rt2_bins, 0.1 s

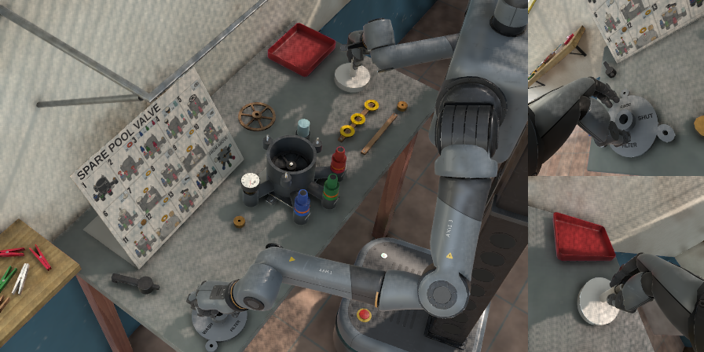R 393 -336 77, 0 0 -100, 50 -87 0, 12, tips 17 33 124, 25 62 124, 6 61 125, -13 40 63. L 452 513 49, 0 -1 -100, -100 -9 0, 62, tips 17 -8 123, 27 -86 125, 6 -86 125, -13 -40 67. Camera 127 1063 1407, 22 -55 -80, -93 -37 0

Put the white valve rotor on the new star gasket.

0 129 130 134 128 128 130 255 128 128 128 128 128 128 128 128 128 128 128 127 128 128 128 128 128 128 91 128 128 128 128 128 128 128 128 128 128 128 128
